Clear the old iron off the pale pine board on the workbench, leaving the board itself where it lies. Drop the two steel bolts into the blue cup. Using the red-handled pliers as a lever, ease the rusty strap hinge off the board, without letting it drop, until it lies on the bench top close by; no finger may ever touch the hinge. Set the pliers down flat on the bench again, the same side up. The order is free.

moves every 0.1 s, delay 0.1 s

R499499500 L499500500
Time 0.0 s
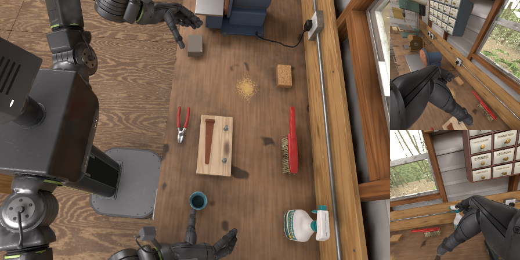C571 R509649244541559570589488457081t513490603i518589604m503590605r489590602l476588586e419656175 L496634361568558455456483412081t513510603i518411604m503411605r489410602l476412586e406609416

hold
Ri501500500r500491501l500498501
Rm501500500r500464495l502480506 L498499501
Ri502500500m502500500r502446473l505455497 L498499501
Rr502456456l506448473
Rl504466460
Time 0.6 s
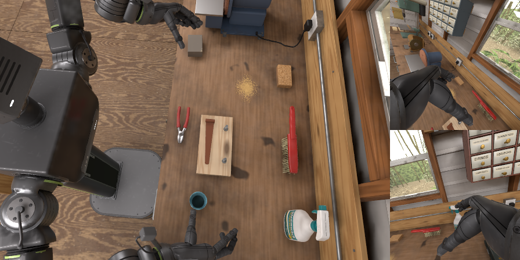C571 R509649244541559570590488457081t513490603i519589604m504590605r489554597l478567591e419656175 L496634361568558455456483412081t513510603i518411604m503411605r489410602l476412586e406609416

hold
Rl500500487
R499500501i500499500r500500495l500501495
R500506505499500500500t500506501i500492501m500494500l500500498
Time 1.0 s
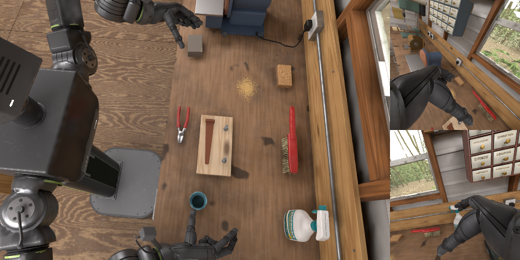C571 R509649244541559570589488457081t513489603i520589604m505590605r491533559l482533552e419656175 L496634361568558455456483412081t513510603i518411604m503411605r489410602l476412586e406609416

R501517510498499501500t500511501m500489500
R503532517497498503500t500508501i500493501m500495500r500500499
R505545524496497504500t500505500i500496500m500495500
R507554529495496505500t500504501
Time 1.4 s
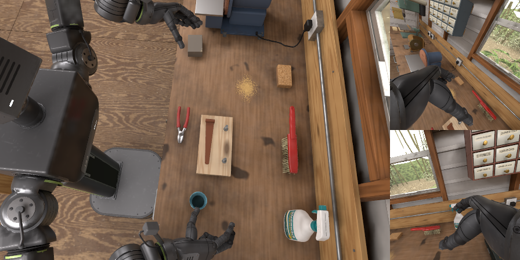C571 R510654246540560569590488458070t513498604i520581605m505581605r491533555l482533550e421658176 L496634361568558455456483412081t513510603i518411604m503411605r489410602l476412586e406609416

R508557531494496505500t500513501i500494501m500493500r500501498l501500498
R508558532494496505500t500503500i500499500m500499500r500501500l501500500
R507559532494497505500t500497499i500501500
R507559532494497505500t500493499m500502500r500500501l500500501
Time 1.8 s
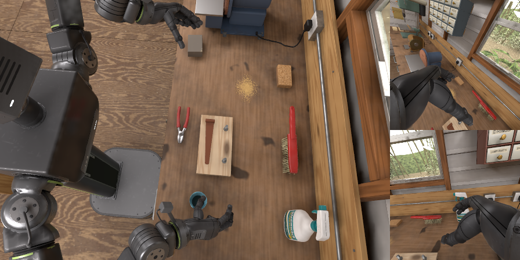C571 R513674256533567567593491463057t513507605i520576606m505577605r491534554l482533549e429664179 L496634361568558455456483412081t513510603i518411604m503411605r489410602l476412586e406609416

R507559531494496505500e528525519
R508558531494496505500e528524521
R508558531494496505500
R507559532494497505500
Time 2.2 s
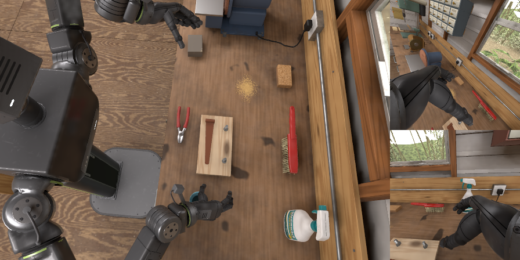C571 R516697268525574563595495468066t513500604i520578606m505579605r491534555l482533550e441676187 L496634361568558455456483412081t513510603i518411604m503411605r489410602l476412586e406609416

R507559532494497505500
R506554529494497505500
R505544523495497504500
R503530515
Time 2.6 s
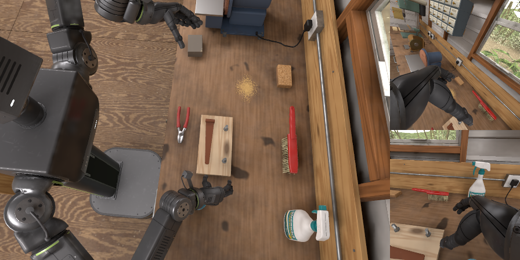C571 R519717279517579558596499472066t513500604i520578606m505579605r491534555l482533550e449685196 L496634361568558455456483412081t513510603i518411604m503411605r489410602l476412586e406609416

R501516508
hold
R499500500500500500500
hold
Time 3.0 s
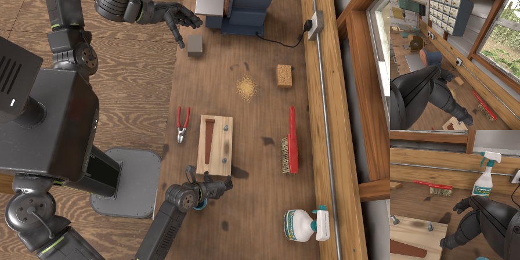C571 R519723282516581557596500474066t513500604i520578606m505579605r491534555l482533550e450687198 L496634361568558455456483412081t513510603i518411604m503411605r489410602l476412586e406609416

hold
R503505505t500504500i500498500m500497500
R507512511t500505500i500492500m500491500
R512521518t500505500i500490500m500490500
R515527523t500505500i500496500m500495500
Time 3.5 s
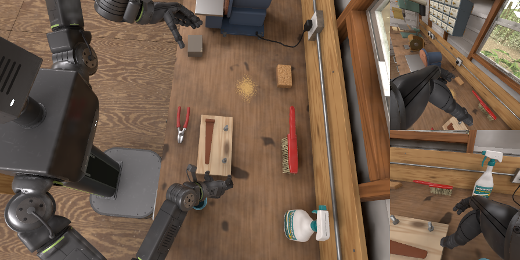C571 R521725283516581557596500474061t513503604i520576606m505576605r491534555l482533550e451688200 L496634361568558455456483412081t513510603i518411604m503411605r489410602l476412586e406609416

R514526522t500505500i500497500m500497500
R511521518499501500500t500501500i500501500m500499500
R506513511t500507500i500495499m500495499r500500499l500500499
R502506505t500502500i500498500m500499500r500499500l501500500
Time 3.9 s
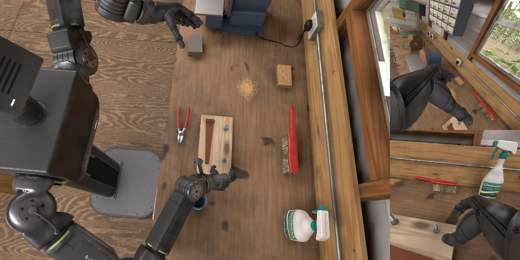C571 R526733290515581557596500474049t513508604i520570606m505569605r491534555l482533550e455693208 L496634361568558455456483412081t513510603i518411604m503411605r489410602l476412586e406609416

R500501501500500500500t500508500i500497500m500496500r500500499l500500499
Rt500499500i500501500m500502500r500500501l500500501
Rt500499500
hold
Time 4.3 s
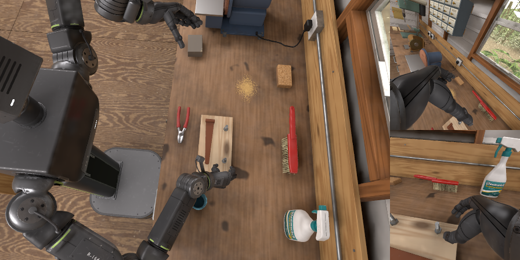C571 R526735292515581556596500473041t513513605i520567605m505566605r492534555l482533550e456694210 L496634361568558455456483412081t513510603i518411604m503411605r489410602l476412586e406609416

hold
hold
R498499499l500500499
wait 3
R501504506t500503500i500497500m500498500
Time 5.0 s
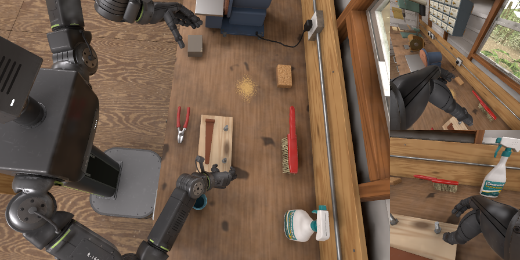C571 R526735292515581556596500473045t513510604i520568605m505569605r492534556l482533550e456694210 L496634361568558455456483412081t513510603i518411604m503411605r489410602l476412586e406609416

R503511513t500505500i500495500m500495500
R505518521i500495500
R506522525t500505500i500495500m500495500
R505519522t500504500i500495500m500496500
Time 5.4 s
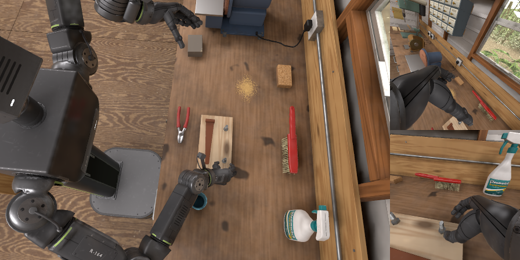C571 R528739296515581556596501473037t513515605i520564605m505564605r492534556l482533550e457696213 L496634361568558455456483412081t513510603i518411604m503411605r489410602l476412586e406609416

R502514515t500504500i500496500m500496500
R500507508t500504500i500496500m500496500
R499503502t500504500i500496500m500496500
Rt500504500i500496500m500496500
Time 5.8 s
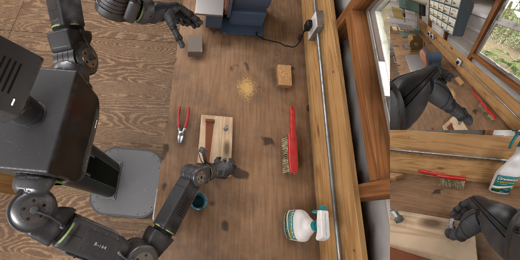C571 R529744302515581556596501473026t513520605i520558605m505559605r492534556l482533550e458699220 L496634361568558455456483412081t513510603i518411604m503411605r489410602l476412586e406609416

Rt500505500i500496500m500496500
Rt500505500i500496500m500496500
Rt500504500i500496500m500496500
Rt500505500i500495500m500496500
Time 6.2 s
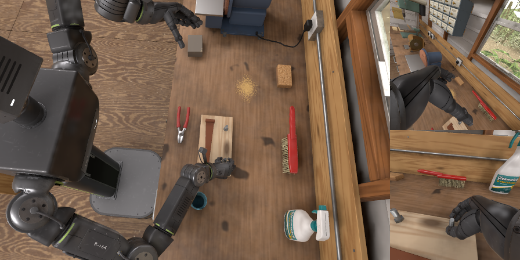C571 R529744302515581556596500473016t513525605i520553605m505554605r492534556l482533550e458699220 L496634361568558455456483412081t513510603i518411604m503411605r489410602l476412586e406609416

Rt499505500i500495500m500496500
Rt499505500i500495500m500496500
Rt500505500i500495500m500496500
R499494500t500501500i500499500m500496500
